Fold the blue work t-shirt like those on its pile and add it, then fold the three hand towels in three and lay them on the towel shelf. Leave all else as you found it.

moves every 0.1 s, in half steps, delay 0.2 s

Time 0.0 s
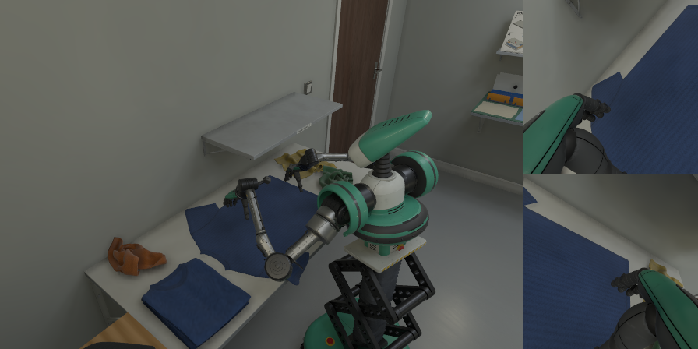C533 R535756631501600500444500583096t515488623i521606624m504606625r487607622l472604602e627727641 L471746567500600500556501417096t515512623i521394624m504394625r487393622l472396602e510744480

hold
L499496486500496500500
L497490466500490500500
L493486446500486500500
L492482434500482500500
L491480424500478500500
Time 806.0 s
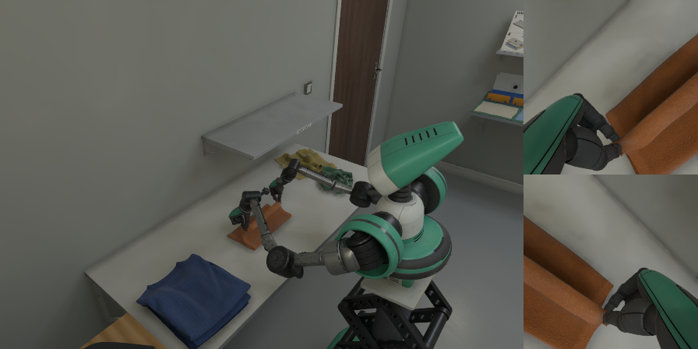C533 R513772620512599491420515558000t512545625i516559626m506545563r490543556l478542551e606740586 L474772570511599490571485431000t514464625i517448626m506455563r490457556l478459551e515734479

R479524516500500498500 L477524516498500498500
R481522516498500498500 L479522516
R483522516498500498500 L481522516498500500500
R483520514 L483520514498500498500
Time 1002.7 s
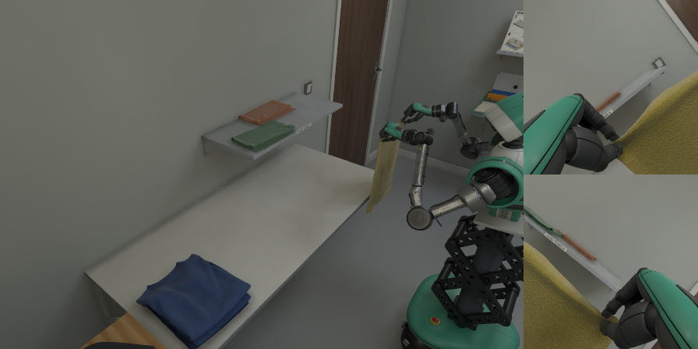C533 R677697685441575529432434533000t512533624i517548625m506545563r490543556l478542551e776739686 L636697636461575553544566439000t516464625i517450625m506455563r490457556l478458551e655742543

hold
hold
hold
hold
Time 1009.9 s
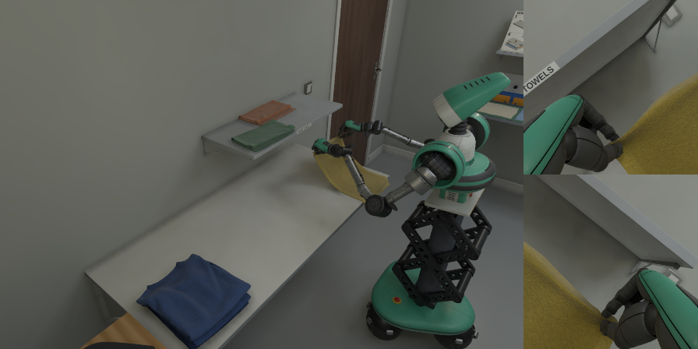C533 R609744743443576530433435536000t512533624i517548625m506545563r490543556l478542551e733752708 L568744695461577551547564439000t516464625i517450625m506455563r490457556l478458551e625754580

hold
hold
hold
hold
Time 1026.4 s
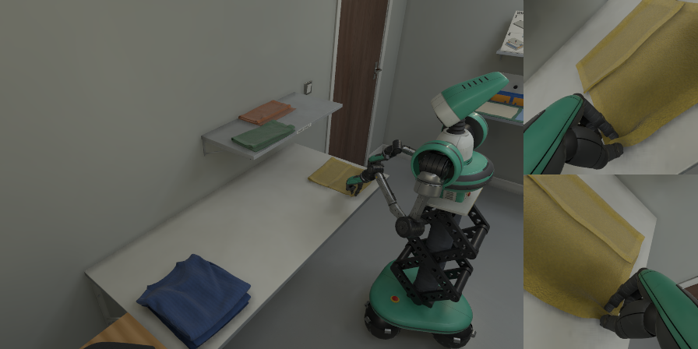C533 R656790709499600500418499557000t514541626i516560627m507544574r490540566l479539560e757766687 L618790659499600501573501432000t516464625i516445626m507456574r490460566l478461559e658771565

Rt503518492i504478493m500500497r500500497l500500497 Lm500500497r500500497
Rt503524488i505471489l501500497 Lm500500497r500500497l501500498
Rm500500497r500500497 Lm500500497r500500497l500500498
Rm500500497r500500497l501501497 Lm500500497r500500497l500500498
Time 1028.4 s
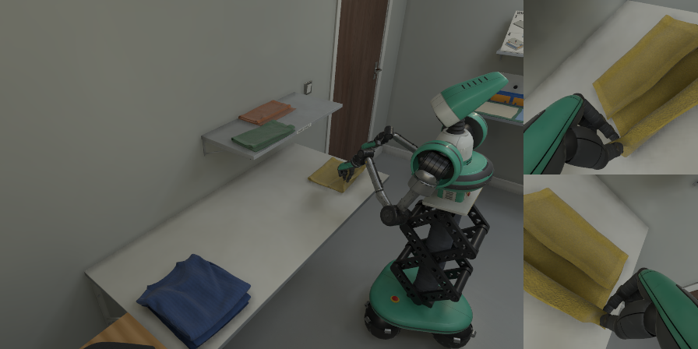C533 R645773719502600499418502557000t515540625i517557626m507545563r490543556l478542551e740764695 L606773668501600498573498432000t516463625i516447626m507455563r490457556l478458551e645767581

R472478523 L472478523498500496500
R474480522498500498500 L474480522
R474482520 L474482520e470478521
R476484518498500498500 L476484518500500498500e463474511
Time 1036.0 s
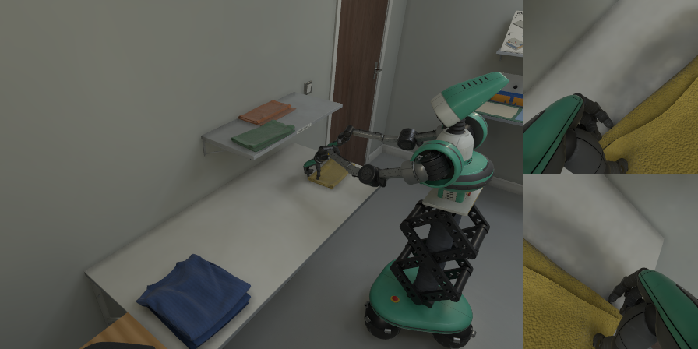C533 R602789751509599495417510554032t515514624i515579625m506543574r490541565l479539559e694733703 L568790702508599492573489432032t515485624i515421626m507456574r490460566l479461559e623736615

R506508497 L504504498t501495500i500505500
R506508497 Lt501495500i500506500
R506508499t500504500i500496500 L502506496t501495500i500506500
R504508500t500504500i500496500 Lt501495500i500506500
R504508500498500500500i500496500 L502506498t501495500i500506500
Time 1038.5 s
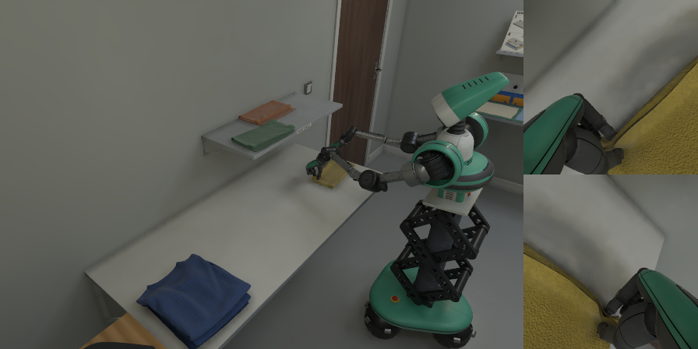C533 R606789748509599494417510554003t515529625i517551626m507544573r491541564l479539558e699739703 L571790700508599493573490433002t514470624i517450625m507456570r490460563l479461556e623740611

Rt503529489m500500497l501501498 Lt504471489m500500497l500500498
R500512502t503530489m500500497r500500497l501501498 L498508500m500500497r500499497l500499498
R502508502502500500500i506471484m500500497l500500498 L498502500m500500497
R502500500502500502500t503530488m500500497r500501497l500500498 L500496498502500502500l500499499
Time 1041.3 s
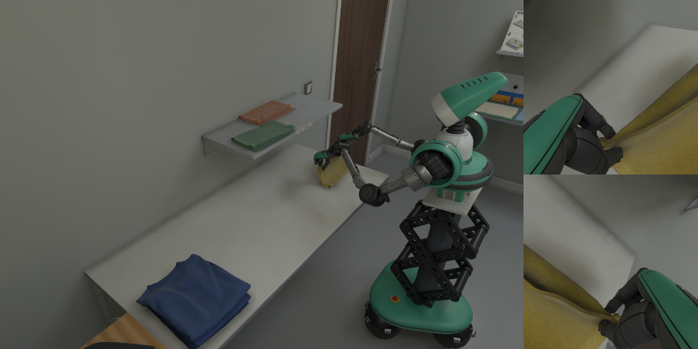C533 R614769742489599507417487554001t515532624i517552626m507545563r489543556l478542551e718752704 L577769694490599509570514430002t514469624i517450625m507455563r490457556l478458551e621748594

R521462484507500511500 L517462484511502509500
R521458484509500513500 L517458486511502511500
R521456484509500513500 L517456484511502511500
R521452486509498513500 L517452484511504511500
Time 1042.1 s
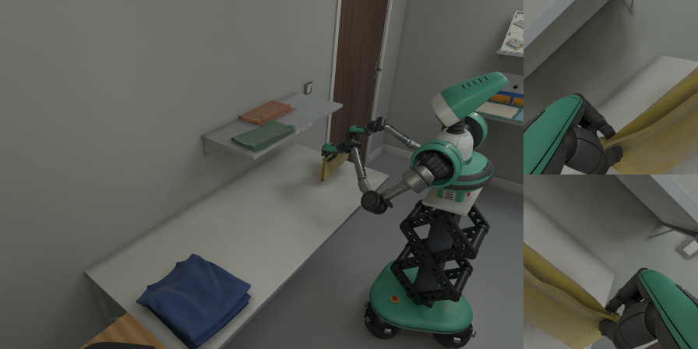C533 R622751736470594519421465550001t515533624i517553626m507545563r489543556l478542551e729756705 L583752689476594525564535432001t514468624i517449625m507455563r490457556l478458551e621751584

R517436486512498517500 L517434486513500513500
R515432489512498517500 L515432489513500515500
R511432491512498517500 L511432491515502515500
R507430493510498517500 L507432491515502513500e487488493
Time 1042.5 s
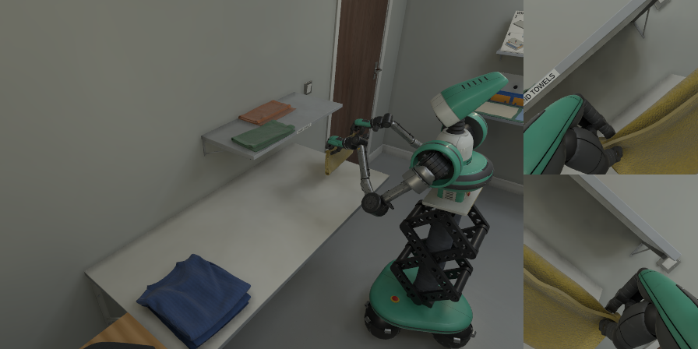C533 R625738733460588526426452547000t515534623i517553626m507545563r489543556l478542551e733756705 L587738686468588535560547435001t514468624i517449626m507455563r490457556l478458551e621752580

R506430495509500515500 L503430494513500511500
R504428498509500513500 L504428498513500511500
R502426498507500513500 L504426498511500511500
R504426500507500513500 L504426498511500511500
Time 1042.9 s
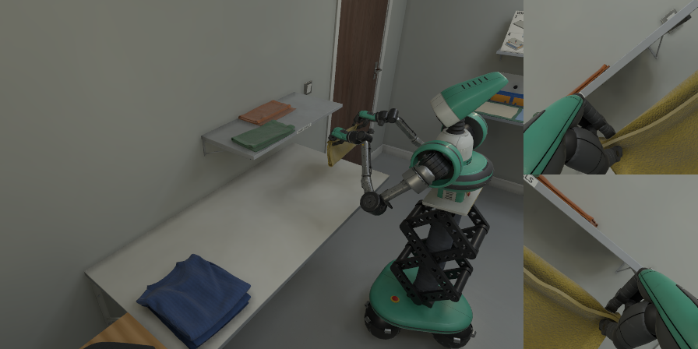C533 R627723732450581531431441543000t515534623i517553626m507545563r489543556l478542551e733755706 L588724685460581544555559440001t514467623i517449626m507455563r490457556l478458551e619750580

R504428500507500513500 L504426498511500511500
R504426500509500513500 L502428498511500511500
R502426498509500513500 L502426498511500509500
R502428498507500511500 L502428498511500509500
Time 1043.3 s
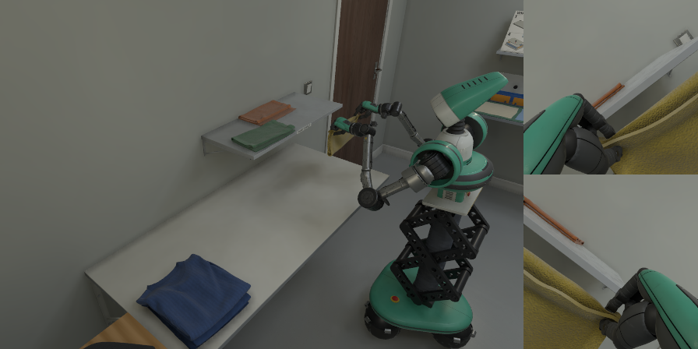C533 R627706732442573536438432539000t515534623i517553626m507545563r489543556l478542551e727751709 L588706685454573550549568446000t514467623i517448626m507455563r490457556l478458551e616745584

R502432500507500511500 L502430500511500509500
R500432502507500511500 L500432500509500509500e485472517
R498434502507500509500 L498434502509500507500e483470518
R498434502505500508500 L496434502509500507500
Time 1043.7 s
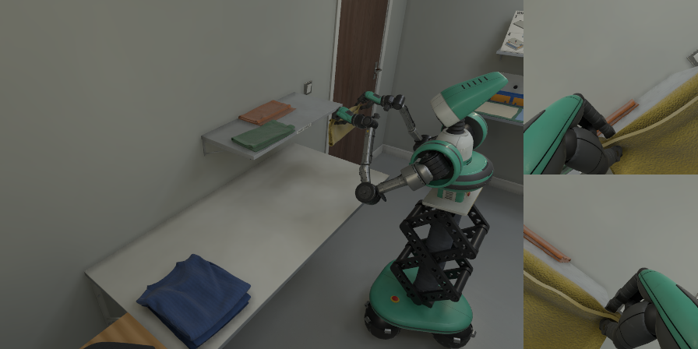C533 R627693732437567540443426535000t515534623i517553626m507545563r489543556l478542551e723748712 L588693685450567555545574451000t514467623i517448626m507455563r490457556l478458551e614742588

R496438504505500508500 L494438505507500505500
R495438507505500508500 L494438505507502505500
R495442507505500508500 L494442505507502505500
R495444507505500508500 L494444505507500505500
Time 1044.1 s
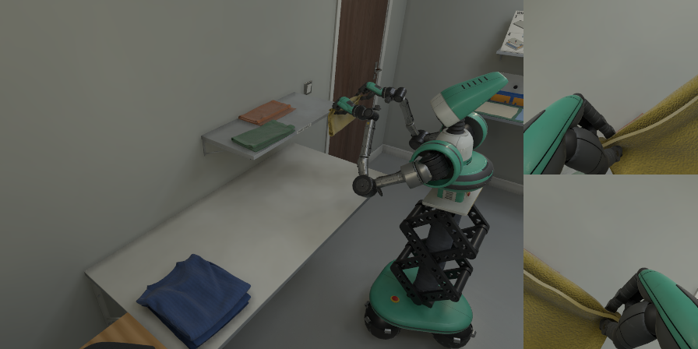C533 R626679733434562542447422533000t514534623i517553626m507545563r489543556l478542551e717741714 L587679686447562558542578454000t514467623i517448626m507455563r490457556l478458551e611735593

R493448507505500508500 L493448507507500505500
R493450507505500506500 L493452507507500505500
R493454507503500506500 L493456507505500506500
R494458505503500506500 L494458505505500506500
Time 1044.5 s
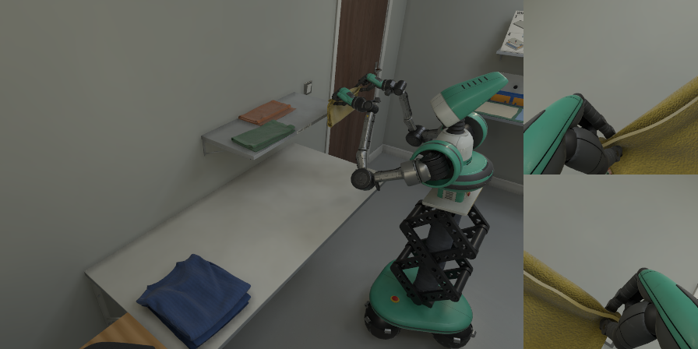C533 R625668734431558544451418530000t514535623i517553626m507545563r489543556l478542551e712735716 L586668687445558561539582457000t514467623i517448626m507455563r490457556l478458551e609729597

R494464505503500506500 L494462505504500504500
R494468505505500506500t504526490 L494466505504500504500
R496472504 L494472505
R498482502 L496484502502500502500
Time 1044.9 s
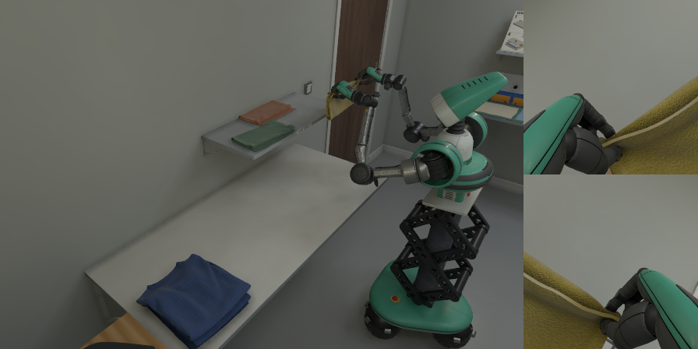C533 R623660735429555544454416529000t514535623i516554626m507545563r489543556l478542551e708729717 L584660689444555562537584460000t514467623i517448626m507455563r490457556l478458551e609725601

hold
L502498498
hold
hold
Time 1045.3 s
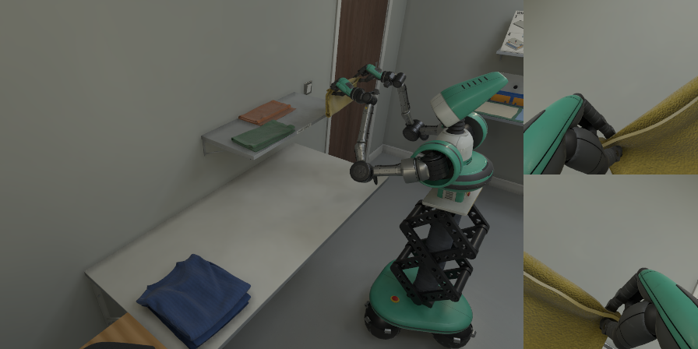C533 R623657736428553545455415528000t514535623i516554626m507545563r489543556l478542551e707727717 L584657689443553563536585460000t514467623i517448626m507455563r490457556l478458551e608722602

hold
hold
hold
hold
hold
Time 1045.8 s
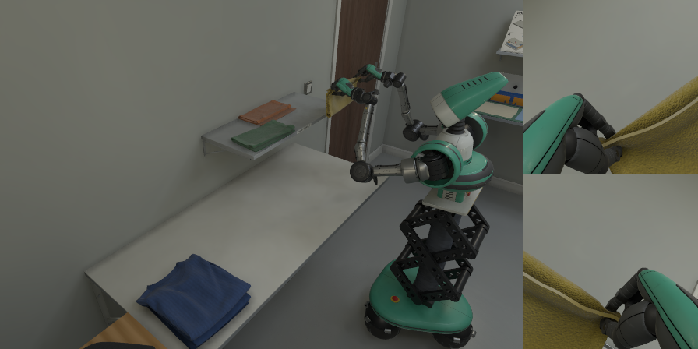C533 R623657736428553545455415528000t514535623i516554626m507545563r489543556l478542551e707727717 L584657689443553563536585460000t514467623i517448626m507455563r490457556l478458551e608722602

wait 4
R496500502 L496498502
R493500507 L492500505
R487500511 L487500509
R483500514 L481502514
R477502516 L478502518502500502500
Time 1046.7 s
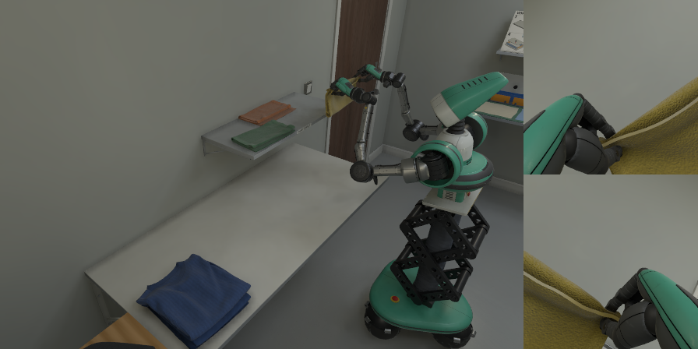C533 R622657737428553545455415528000t514535623i516554626m507545563r489543556l478542551e706727717 L583657690443553563536585460000t514467623i517448626m507455563r490457556l478458551e608722602

R474502520502500502500 L474502520
R470502523 L470502523
R468502527 L466502525
R464502529500500502500 L464502527
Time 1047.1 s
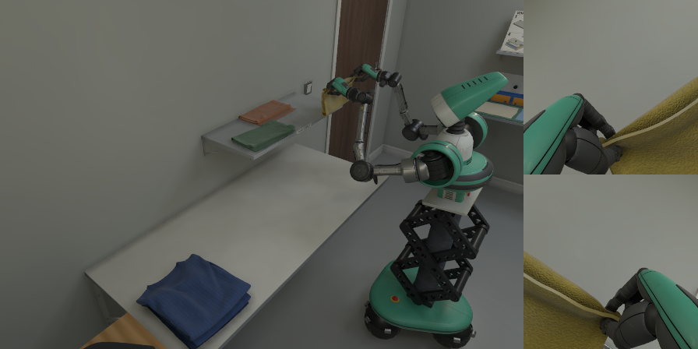C533 R617657740428553545455415528000t514535623i516554626m507545563r489543556l478542551e705726717 L578657693443553563535585461000t514467623i517448626m507455563r490457556l478458551e609722603

R462502529 L462502529e499486506
R459502532 L459502532502500502500
R459504534502500502500 L457502532
R457504534 L457502532
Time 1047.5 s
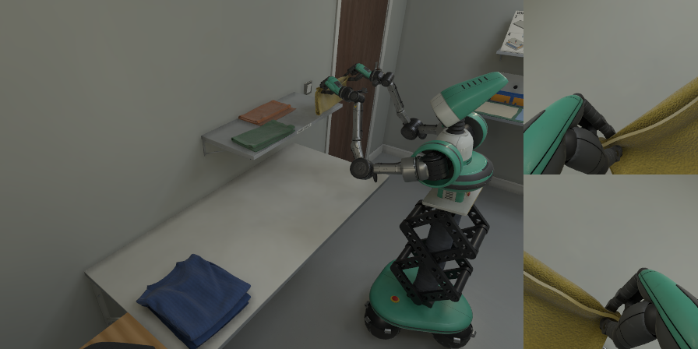C533 R610658746428553545455415528000t514535623i516554626m507545563r489543556l478542551e703724716 L571658699443553563535585461000t514467623i517448626m507455563r490457556l478458551e609720605

R457504534 L457502534502500502500
R455504534 L455502534
R457502534 L455502534
R457502534502500502500e488470499 L457502532
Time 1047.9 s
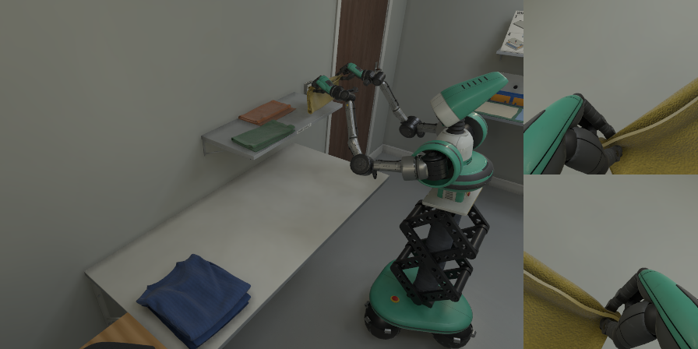C533 R600659753428552545456415527000t514535623i516554626m507545563r489543556l478542551e700720715 L562659706443552563535586461000t514467623i517448626m507455563r490457556l478458551e609716608

R457502532e492466505 L459504532502500502500e501468512
R461502532e494462505 L459502532e499462506
R463502531500498504500e490464499 L458502530e503460512
R464502529e485466493 L462500527
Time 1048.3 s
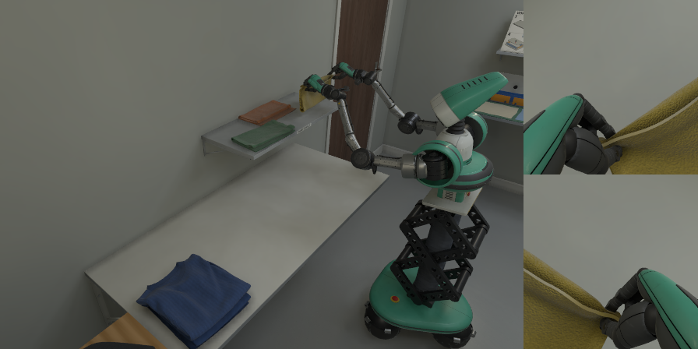C533 R591660761428552546456414527000t514535623i516554626m507545563r489543556l478542551e697713715 L552660714443551564534586462000t514467623i517448626m507455563r490457556l478458551e610710612

R466502527 L466502525502500502500
R470502523 L468502523
R472500521 L472500521
R476500518 L476498518
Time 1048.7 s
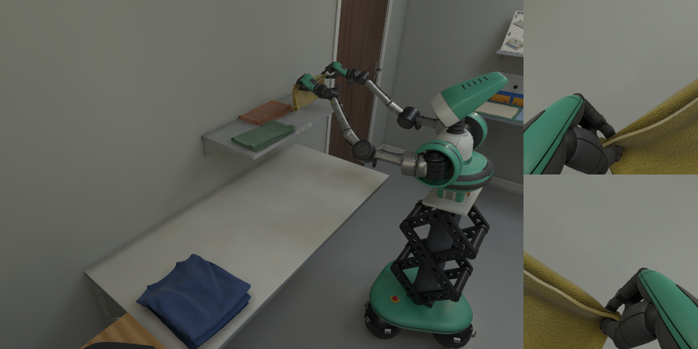C533 R582660768427551545457414527000t514535623i516554626m507545563r489543556l478542551e693704713 L543660721442550564534586462000t514467623i517448626m507455563r490457556l478458551e612701617

R481500514 L481498514
R487500511 L487498509
R491500507 L491500507
hold
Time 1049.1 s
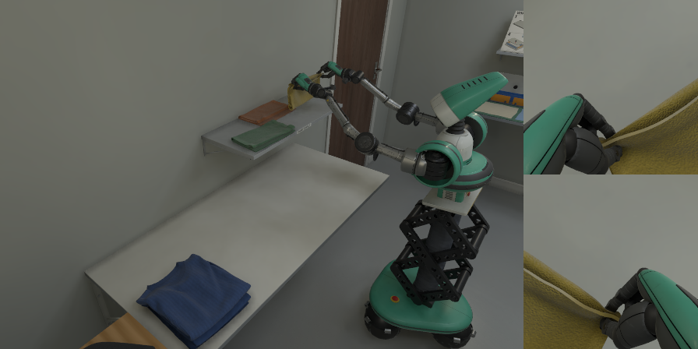C533 R578661771427550545457414527000t514535623i516554626m507545563r489543556l478542551e690698711 L539661724442550564534586463000t514467623i517448626m507455563r490457556l478458551e615695620

hold
hold
hold
hold
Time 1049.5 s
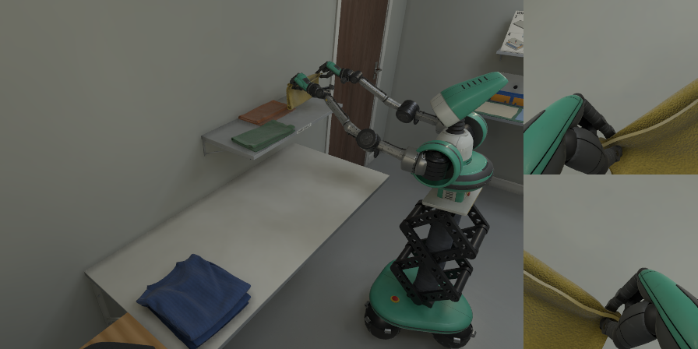C533 R576661772426550545457414527000t514535623i516554626m507545563r489543556l478542551e689696710 L537661725442550564533586463000t514467623i517448626m507455563r490457556l478458551e616693621

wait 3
R500504500 L500504500
R498508502 L498508500
R498514502 L498514500
R498516500 L498516500
R500518500500500498500 L498518500
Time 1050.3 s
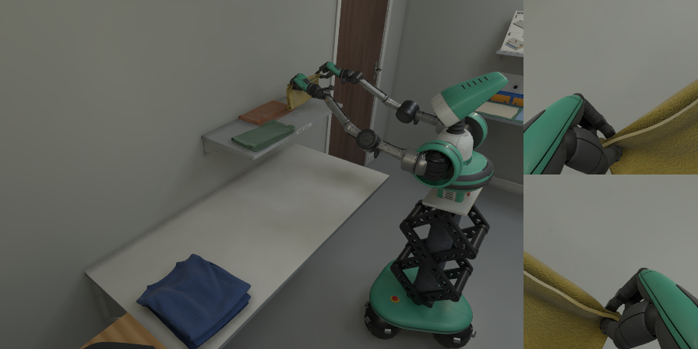C533 R576662772427550545457414527000t514535623i516554626m507545563r489543556l478542551e689696710 L537662725442550564534586463000t514467623i517448626m507455563r490457556l478458551e616693621

R500516502 L500516502500500498500
R502518500 L500518500
R502518500 L502518500498500500500
R506518495500500498500 L506520495498500500500
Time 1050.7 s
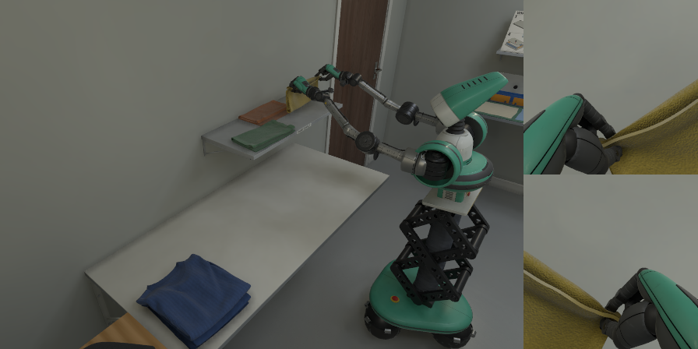C533 R576665773427551545457414527000t514535623i516554626m507545563r489543556l478542551e690698710 L537665726442551564534586463000t514467623i517448626m507455563r490457556l478458551e616696621

R509516491 L511516491498500498500
R515516489498500498500 L515516487
R519514486498500498500 L517514484498500498500
R519514486498500498500 L517516484498500498500
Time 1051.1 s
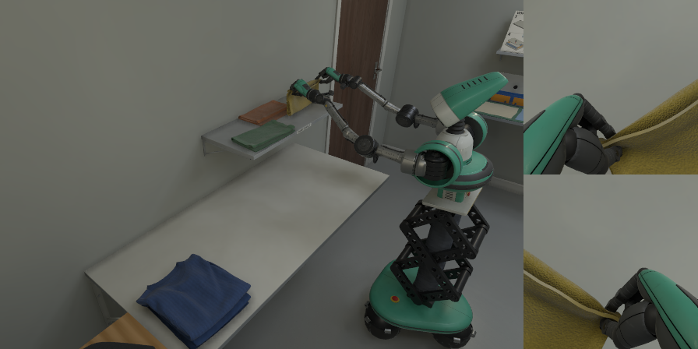C533 R577670772428552545456415527000t514535623i516554626m507545563r489543556l478542551e691703711 L538670725443552563535585461000t514467623i517448626m507455563r490457556l478458551e614701619

R517516486498500496500 L517516486498500498500
R515516487 L515518487498500498500
R515516487500500496500 L515516487498500496500
R515516489 L515514487496500496500
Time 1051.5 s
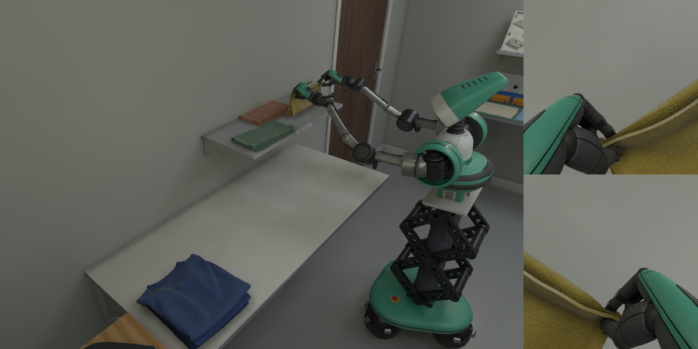C533 R580673769429554544454416529000t514535623i516554626m507545563r489543556l478542551e693710713 L541673722443554562536584460000t514467623i517448626m507455563r490457556l478458551e612708616

R515514489498500498500 L515514489
R513514489498500498500 L513512489498500498500
R513510491498500496500 L511514491498500498500
R511512491 L511510491498500498500
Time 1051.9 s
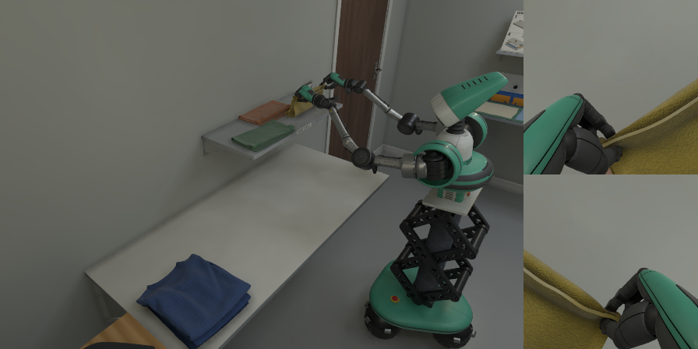C533 R583677766430556544452417530000t514535623i516554626m507545563r489543556l478542551e696716714 L544677720444556561538583458000t514467623i517448626m507455563r490457556l478458551e611712613

R509508491 L509512491e493508487
R507508493498500498500 L509508493498500498500e495506486
R508506495 L507506493
hold
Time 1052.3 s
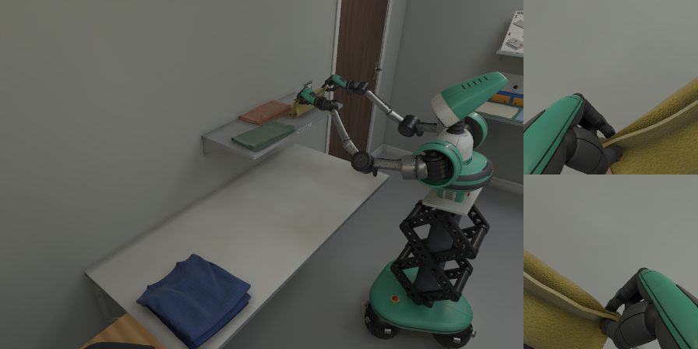C533 R585679764431558543451418530000t514535623i516554626m507545563r489543556l478542551e698719714 L546679718445558560539582457000t514467623i517448626m507455563r490457556l478458551e611715611

hold
hold
hold
hold
hold
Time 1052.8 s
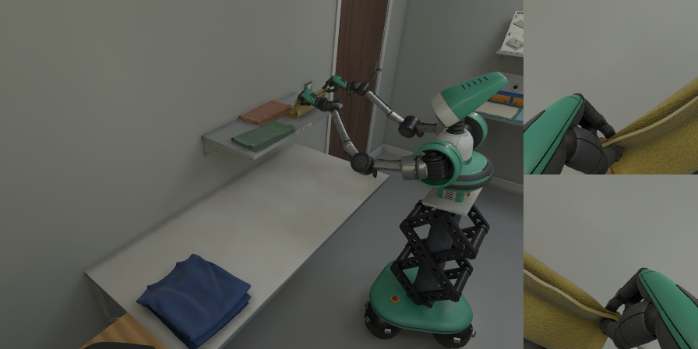C533 R586680764431559543450419531000t514535623i516554626m507545563r489543556l478542551e698720714 L547680717445559560540581457000t514467623i517448626m507455563r490457556l478458551e610716610

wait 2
R504502496 L504502498
R507506493500500498500 L505506493500500498500
R509510493 L509510491498500498500
R509512493498500496500 L509512491498500498500
R511514491 L511514491498500498500
R513516491498500496500 L511516489496500496500
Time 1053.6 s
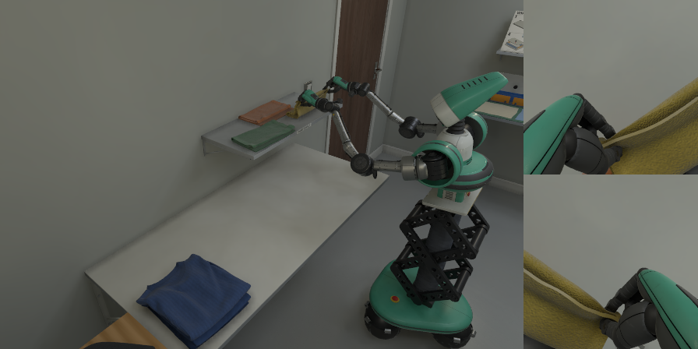C533 R587682763432559543449420531000t514535623i516554626m507545563r489543556l478542551e699721714 L548682716446560559540580456000t514467623i517448626m507455563r490457556l478458551e610717609

R513518489498500496500 L513518489
R513516489498500496500 L513516489498502496500
R513518489498500496500 L513520489496500496500
R513520491498500496500 L513520489496500496500
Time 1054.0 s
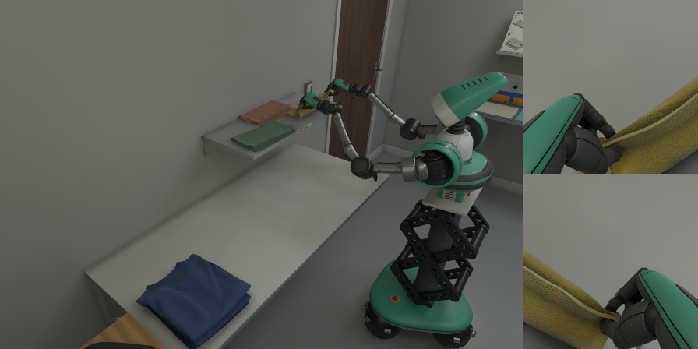C533 R590685761434562542447422533000t514535623i517554626m507545563r489543556l478542551e701724714 L551685714447562558542579454000t514467623i517448626m507455563r490457556l478458551e610720607

R513520491497500494500 L513520491496500496500
R511520491497500494500e515508507 L511520491496500496500
R509518491497500494500 L509520491496500496500
R509520493496500496500 L509520491496500496500
